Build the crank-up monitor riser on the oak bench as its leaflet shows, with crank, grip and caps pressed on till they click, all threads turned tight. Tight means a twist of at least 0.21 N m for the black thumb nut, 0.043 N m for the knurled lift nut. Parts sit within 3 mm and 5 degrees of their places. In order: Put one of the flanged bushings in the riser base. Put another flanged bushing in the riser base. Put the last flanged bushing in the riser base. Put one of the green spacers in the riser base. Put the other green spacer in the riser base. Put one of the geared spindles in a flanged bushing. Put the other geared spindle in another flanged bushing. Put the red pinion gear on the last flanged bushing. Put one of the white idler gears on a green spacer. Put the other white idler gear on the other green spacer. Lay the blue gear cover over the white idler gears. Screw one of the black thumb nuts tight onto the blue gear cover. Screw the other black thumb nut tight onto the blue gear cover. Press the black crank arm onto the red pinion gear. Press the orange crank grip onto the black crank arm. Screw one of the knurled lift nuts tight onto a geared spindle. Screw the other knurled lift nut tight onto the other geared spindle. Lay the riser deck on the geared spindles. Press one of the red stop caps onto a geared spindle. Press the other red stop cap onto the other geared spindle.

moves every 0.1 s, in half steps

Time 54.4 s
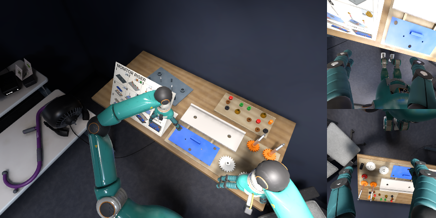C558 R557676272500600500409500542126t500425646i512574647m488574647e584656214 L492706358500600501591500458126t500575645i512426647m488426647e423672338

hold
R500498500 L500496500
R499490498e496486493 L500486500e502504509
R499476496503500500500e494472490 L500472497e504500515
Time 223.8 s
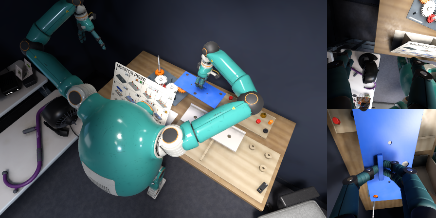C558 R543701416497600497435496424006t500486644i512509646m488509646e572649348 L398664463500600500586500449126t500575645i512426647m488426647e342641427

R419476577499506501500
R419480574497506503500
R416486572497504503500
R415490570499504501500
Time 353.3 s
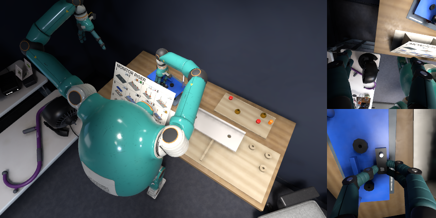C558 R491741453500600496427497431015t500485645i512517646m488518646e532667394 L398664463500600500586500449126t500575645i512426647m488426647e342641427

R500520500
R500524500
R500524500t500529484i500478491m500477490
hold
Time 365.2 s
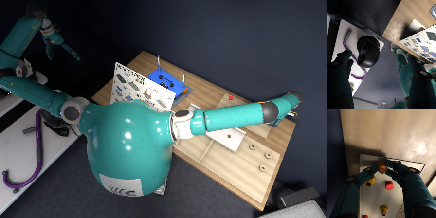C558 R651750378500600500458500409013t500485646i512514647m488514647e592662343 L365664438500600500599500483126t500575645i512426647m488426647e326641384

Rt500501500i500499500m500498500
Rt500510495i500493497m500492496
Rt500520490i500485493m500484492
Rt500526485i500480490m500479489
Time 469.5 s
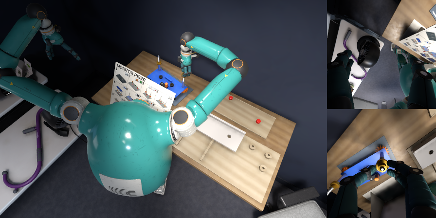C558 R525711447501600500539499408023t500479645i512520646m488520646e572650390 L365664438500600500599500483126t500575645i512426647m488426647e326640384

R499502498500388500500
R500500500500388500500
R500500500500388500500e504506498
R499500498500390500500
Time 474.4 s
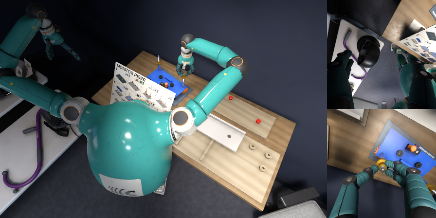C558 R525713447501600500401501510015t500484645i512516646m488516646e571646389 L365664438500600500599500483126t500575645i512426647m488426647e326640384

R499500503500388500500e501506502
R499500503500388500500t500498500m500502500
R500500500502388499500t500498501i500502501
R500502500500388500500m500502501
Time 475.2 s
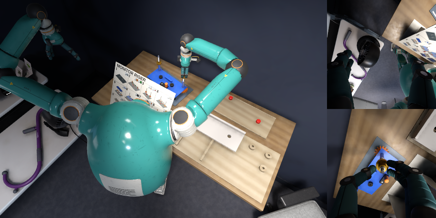C558 R525713447502600499498499400023t500479646i512520647m488520647e572650390 L365664438500600500599500483126t500575645i512426647m488426647e326640384

R500502500501388502500
R500500500500388500500e503506501
R499500498500388500500
R499500498500390500500
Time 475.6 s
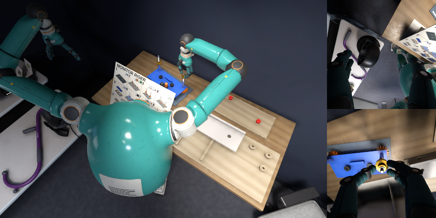C558 R524714447501600499573499431023t500479646i512520647m488520647e572653390 L365664438500600500599500483126t500575645i512426647m488426647e326641385

R500498500502388499500
R499500498500388500500e502504499
R499500498500390500500
R499500498500388500500
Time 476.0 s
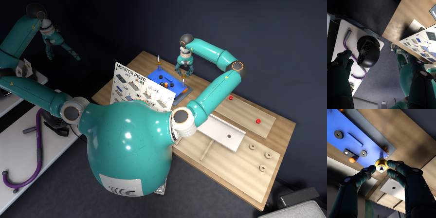C558 R524713447502600500600498507023t500479646i512520647m488520647e573654390 L365664438500600500599500483126t500575645i512426647m488426647e326640384

R501502497500388500500
R502500499501388502500e502506499
R502500499500390500500
R502500499500388500500
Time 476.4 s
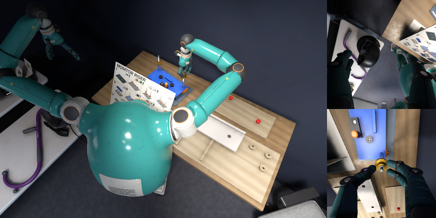C558 R525713447501600500562499578023t500479646i512520647m488520647e573656390 L365664438500600500599500483126t500575645i512426647m488426647e326640384

R500502500500396500500t500505500i500496500m500495500
R500502500500436500500t500505498i500497499m500496499
R500504500500478500500t500516494i500488496m500488496
R500504500t500503499i500498499m500497499
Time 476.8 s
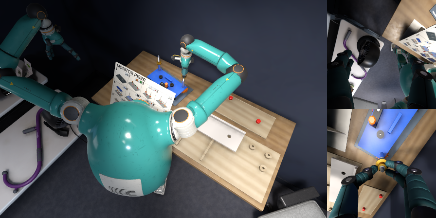C558 R525714446501600500518500598016t500483645i512517646m488516646e574658390 L365664438500600500599500483126t500575645i512426647m488426647e326640384

R500506500500510500500t500511496i500491497m500491497
R500506500500548500500t500513494i500488496m500490496e497492499
R500504500500588500500i500489497m500491497
R501504502500608500500t500511495i500491497
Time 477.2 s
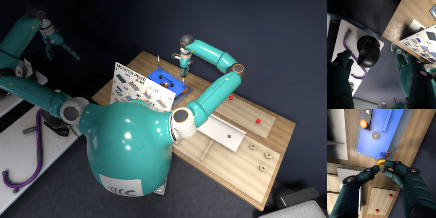C558 R525714446501600500549499587008t500488643i512514645m488512645e573657390 L365664438500600500599500483126t500575645i512426647m488426647e326640384

R499504503498612501500t500510496i500492497m500494498
R498504501498614501500t500508497i500493498
R498504501500612500500m500495498e496488502
R501504502500612500500t500507498i500494499m500496499
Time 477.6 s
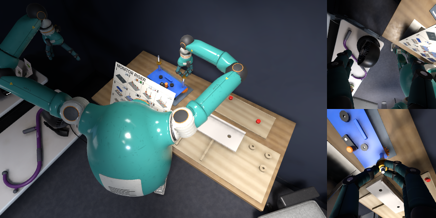C558 R524715447501600500594499533009t500487644i512514645m488512645e573656390 L365664438500600500599500483126t500575645i512426647m488426647e326640384

R501504502500612500500t500506498i500495498
R501504502500612500500m500497499
R501506502498612501500t500505498i500496498m500498499
R503506501498612501500t500504499i500497500m500498500e496488500
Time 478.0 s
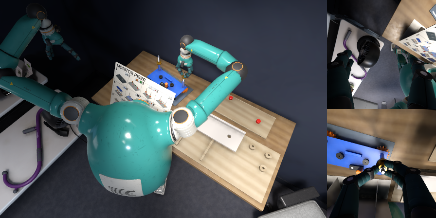C558 R524715447501600500583499444009t500487644i512514645m488512645e573655390 L365664438500600500599500483126t500575645i512426647m488426647e326640384

R503504501499612498500
R502504499499614498500i500497499
R502506499500612500500i500497499
R503506501500612500500t500502499i500499499m500499499
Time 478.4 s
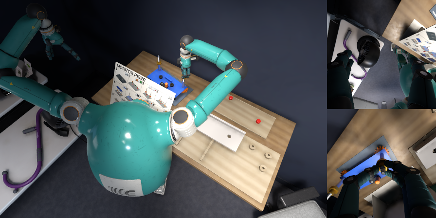C558 R525716447502600500514500401010t500487644i512514645m488513646e572652390 L365664438500600500599500483126t500575645i512426647m488426647e326640384

R502504499500612500500t500501500m500501500e499490498
R502504499498612501500t500501500i500500501
R502504499500612500500t500502499i500499500
R504504498500612500500t500504499m500499500
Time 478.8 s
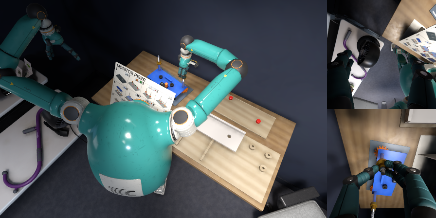C558 R525716447501600500437501422011t500486645i512514646m488514646e572651390 L365664438500600500599500483126t500575645i512426647m488426647e326641384

R503504497500612500500i500498500m500498500e497486497
R501504497500612500500
R499504498500612500500t500503499
R501506497498612501500t500502499i500499500m500499500
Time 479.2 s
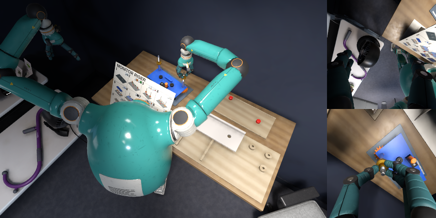C558 R525716447501600500400501494010t500486645i512514646m488513646e571648389 L365664438500600500599500483126t500575645i512426647m488426647e326640384

R501506497498604501500t500501499i500500501
R500504500499566498500i500501500m500500501
R500504500499524498500t500501500m500501501
Rt500501500
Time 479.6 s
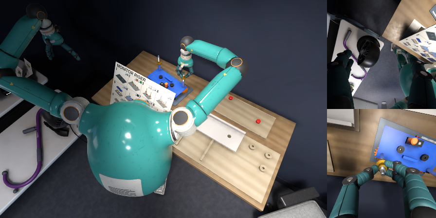C558 R525717447501600500410501543011t500485645i512514646m488513646e571648389 L365664438500600500599500483126t500575645i512426647m488426647e326640384

hold
Rt500501500
R500500500t500501500m500501500
R500498500500490500500t500499500
R500496500500452500500t500498500i500502500m500502500e499496498
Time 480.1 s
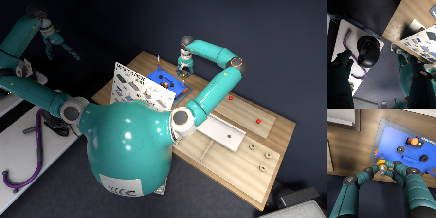C558 R525716447501600500407501537013t500485645i512515646m488514646e571648389 L365664438500600500599500483126t500575645i512426647m488426647e326640384

R501494502500410500500t500496500i500504500m500503500
R499496503500390500500t500496500m500504500
R501502502500388500500i500502500m500503500
R501500502500388500500t500498500m500503500
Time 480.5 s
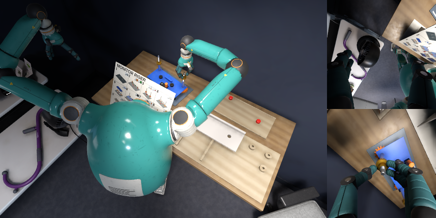C558 R525716447501600500409501459020t500481645i512518646m488518646e571649389 L365664438500600500599500483126t500575645i512426647m488426647e326640384

R500500500500388500500i500501500e501506502
R498500501500388500500t500499500
R498500501500388500500t500499500
R498500501500390500500m500501500
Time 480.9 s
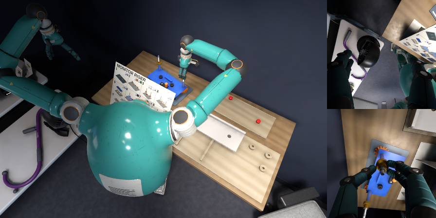C558 R525716447502600500468500405023t500480645i512519646m488519646e572651390 L365664438500600500599500483126t500575645i512426647m488426647e326640384

R498500501500388500500e501506502
R498500501500388500500
R499500498500388500500
R499502498500390500500
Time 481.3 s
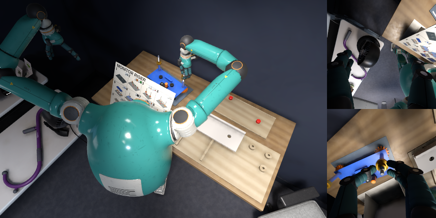C558 R525716447502600500549499413023t500479645i512519646m488520646e572653390 L365664438500600500599500483126t500575645i512426647m488426647e326640384

R500500500500388500500e502506499
R499500498500388500500
R499500498500388500500
R499504498500388500500
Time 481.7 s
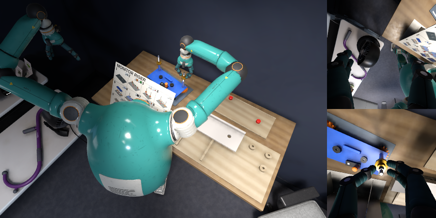C558 R525716447502600500594498467023t500479645i512519646m488520646e573655390 L365664438500600500599500483126t500575645i512426647m488426647e326640384

R500500500501390502500e504504498
R499500498500388500500
R499498498500388500500
R500500500500388500500
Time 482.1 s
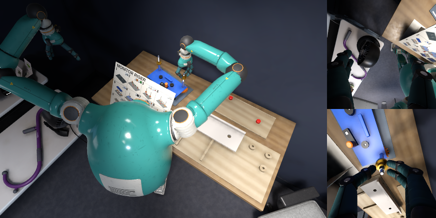C558 R524716447501600500583499556023t500479645i512519646m488520646e573657390 L365664438500600500599500483126t500575645i512426647m488426647e326640384

R502500499500388500500
R502500499500388500500e502504499
R502500499500396500500t500504500i500497500m500497500
R502502499500436500500t500505500m500496500
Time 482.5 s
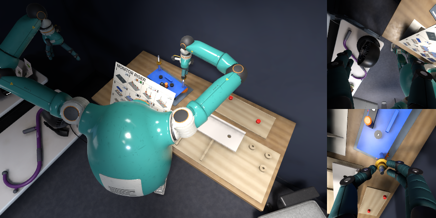C558 R525716447501600500521500598021t500481645i512518646m488519646e574658390 L365664438500600500599500483126t500575645i512426647m488426647e326640384

R500504500t500504500i500496500
R500506500t500503499i500499500
R500506500500510500500t500510496i500493498m500493498
R500504500500548500500t500514494i500490496m500490496
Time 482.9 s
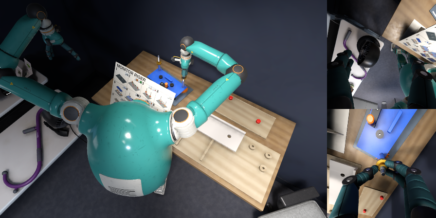C558 R525717447501600500524500597011t500487644i512515646m488514645e574659390 L365664438500600500599500483126t500575645i512426647m488426647e326640384

R498504501500588500500
R498504501500606500500t500509497i500492498m500494499e496490502
R498502501500610500500i500492498m500495499
R501502502498612501500t500508497
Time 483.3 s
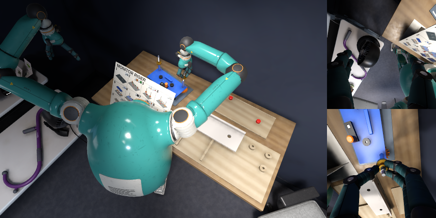C558 R524717447501600500585499552009t500488644i512514646m488513645e573657390 L365664438500600500599500483126t500575645i512426647m488426647e326640384

R501504502498612501500t500507497i500494498m500496498
R501504502500612500500t500504498i500496499m500498499e495490503
R501504502500612500500t500502499i500497499m500499500
R501504502500612500500i500498499m500501500
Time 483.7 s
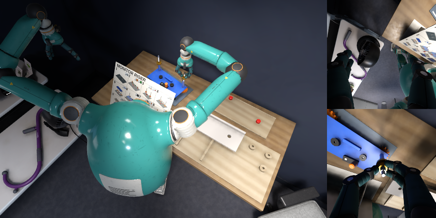C558 R524717447501600500596499472010t500487644i512514646m488513645e573656390 L365664438500600500599500483126t500575645i512426647m488426647e326640384

R501504502500612500500
R501504502500612500500i500498500m500499500
R500504500500612500500t500505498i500497499m500498499e496488500
R500504500500612500500t500506498i500495499m500496499
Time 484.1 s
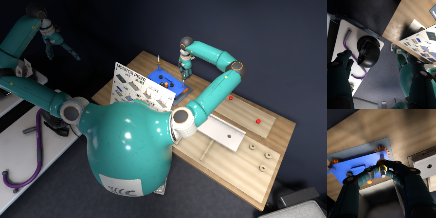C558 R525718447501600500544500410010t500487644i512514645m488513645e573654390 L365664438500600500599500483126t500575645i512426647m488426647e326640384

R503504501500610500500
R503504501498610501500
R502504499498612501500
R502504499500612500500t500505498i500496499m500498500e497488499
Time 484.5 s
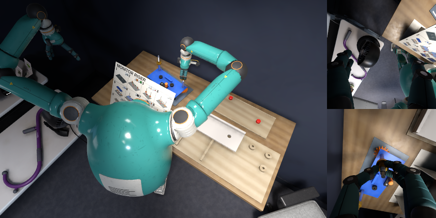C558 R525718447501600499463500407010t500487644i512514645m488513645e572653390 L365664438500600500599500483126t500575645i512426647m488426647e326640384

R502504499499612498500i500497500
R502504499500610500500t500504499m500499500
R502504499500612500500t500503499i500498500
R501504497500610500500m500499500
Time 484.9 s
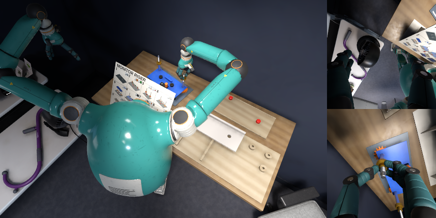C558 R525719447501600500407501463010t500486645i512514646m488513646e572651390 L365664438500600500599500483126t500575645i512426647m488426647e326640384

R501504497500612500500t500502499i500499500m500500501e496488500
R501504497500612500500t500501500i500501500m500501500
R499504498500604500500
R499504498500566500500t500500501
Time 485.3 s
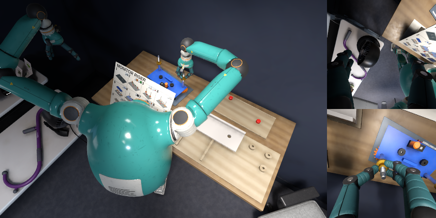C558 R525719447501600500408501538011t500486645i512514645m488514645e572649389 L365664438500600500599500483126t500575645i512426647m488426647e326640384

Rt500501500m500501501
hold
Ri500501501
Rt500500499
R500500500t500500499m500501500
R500498500498490501500t500499500i500501500
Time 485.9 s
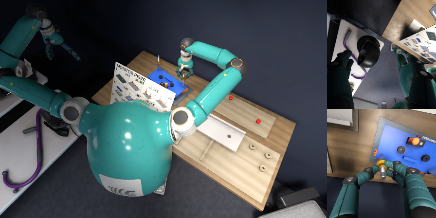C558 R525719447501600500409501542012t500485645i512514646m488514646e572649389 L365664438500600500599500483126t500575645i512426647m488426647e326640384

R501496502500452500500t500498501i500502500m500502500
R501494502500412500500t500496501i500504500m500503500
R501496502500392500500t500496500m500504500e499504503
R501500502500388500500
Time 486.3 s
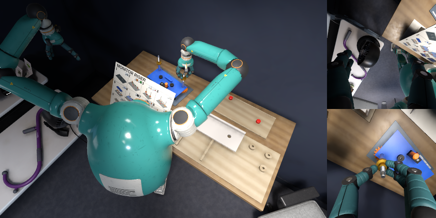C558 R525718447501600499400501490018t500482646i512517646m488517646e572650390 L365664438500600500599500483126t500575645i512426647m488426647e326640384

R499500503502386499500t500497500m500501500
R498502501500386500500i500501500m500501500
R498500501500388500500i500501500
R498500501500388500500m500501501e501504502
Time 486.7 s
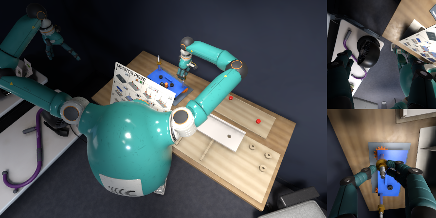C558 R525718447501600499441500419022t500479646i512519646m488519646e572653390 L365664438500600500599500483126t500575645i512426647m488426647e326640384

R498500501500388500500i500501501
R498500501500388500500
R500500500501388502500
R499502498500388500500e502506499
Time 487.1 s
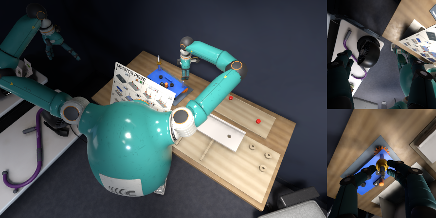C558 R525718447501600499519499402024t500479646i512520647m488520647e572654391 L365664438500600500599500483126t500575645i512426647m488426647e326640384

R499500498502388499500
R497500499500388500500
R499502498500390500500
R500500500501388502500e502504499
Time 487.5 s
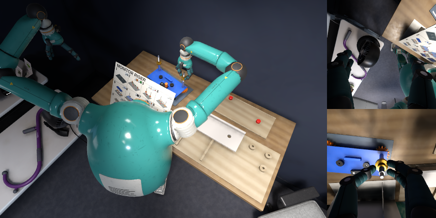C558 R524718447502600500585498448024t500479646i512520647m488520647e573656391 L365664438500600500599500483126t500575645i512426647m488426647e326640384

R500500500500388500500
R499498498500388500500
R499500498500388500500
R502500499500388500500
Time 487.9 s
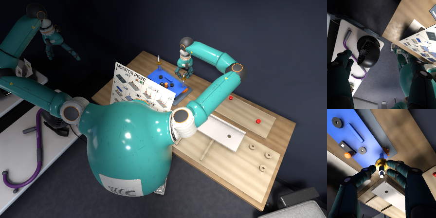C558 R524718447502600500596499528024t500479646i512520647m488520647e573657391 L365664438500600500599500483126t500575645i512426647m488426647e326640384

R502502499500388500500e504504498
R501500497501388502500
R502500499500390500500
R502498499500396500500t500504500i500495500m500495500
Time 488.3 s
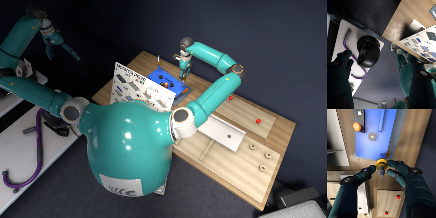C558 R525718447501600500544499590024t500479646i512520647m488520647e574659390 L365664438500600500599500483126t500575645i512426647m488426647e326641384

R500502500500436500500t500505499i500496499m500496499
R500504500500476500500t500515494i500488496m500488496
R500506500500498500500t500504499i500496499m500496499
R500506500500510500500t500509496i500491497m500493497
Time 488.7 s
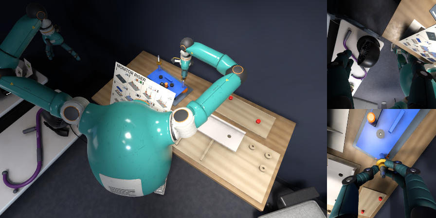C558 R525719446501600500517500599010t500486644i512515646m488512645e574660390 L365664438500600500599500483126t500575645i512426647m488426647e326641384

R500506500500548500500t500510496i500489496m500493498e497492499
R498506501500588500500i500490497m500494498
R499504503500610500500t500509497i500492498
R499506503498612501500i500493498m500496499
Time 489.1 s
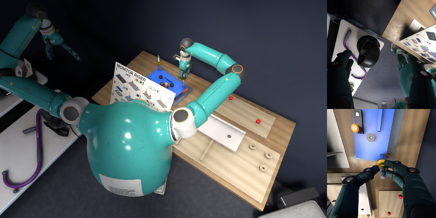C558 R524719447501600500557499582009t500486644i512513645m488511645e574659390 L365664438500600500599500483126t500575645i512426647m488426647e326640384

R501504502498614501500t500507498
R501504502500612500500t500506498i500494498m500497499e498490501
R501506502500612500500t500505498i500496498m500498499
R500506500500612500500t500504499i500497499m500499500
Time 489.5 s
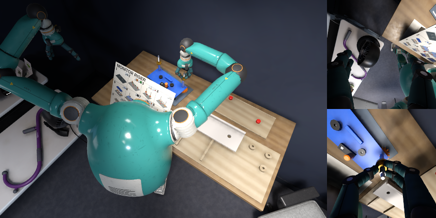C558 R524720447501600500600499503009t500486644i512513645m488511645e573657391 L365664438500600500599500483126t500575645i512426647m488426647e326640384

R501504502500614500500t500503499m500500501
R503504501497612499500e497490499
R503504501498612501500i500498500m500499500
R501506502500614500500
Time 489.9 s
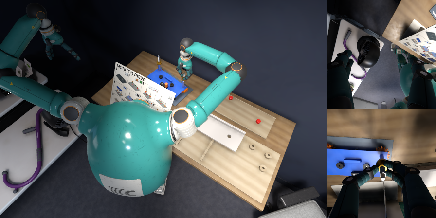C558 R525720447501600500569499428010t500486644i512513646m488512646e573656391 L365664438500600500599500483126t500575645i512426647m488426647e326640384

R503506501500612500500t500502499
R503506501499612498500i500499500m500499500
R503506501500610500500m500500499e497490499
R502506499500610500500
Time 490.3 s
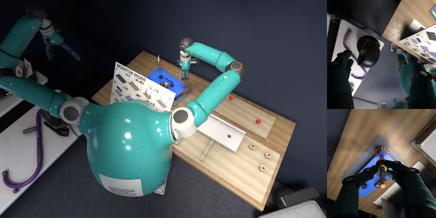C558 R525720448501600500495500400011t500485644i512513646m488512645e572655391 L365664438500600500599500483126t500575645i512426647m488426647e326640384

R502506499500612500500m500499500
R502506499498612501500t500505499i500498500m500497500
R502504499498612501500t500506498i500497499m500495499
R504504498500612500500e497488499
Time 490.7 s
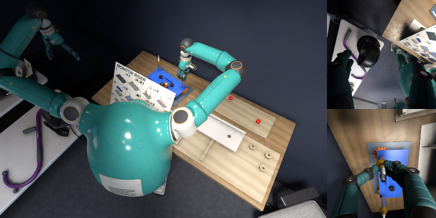C558 R525721447501600499423500437010t500486644i512513646m488513646e572654390 L365664438500600500599500483126t500575645i512426647m488426647e326640384

R501506497499612498500i500496499
R501506497500612500500t500504499i500498500m500497499
R501504497500612500500t500503499
R501504497500604500500i500499500m500498499
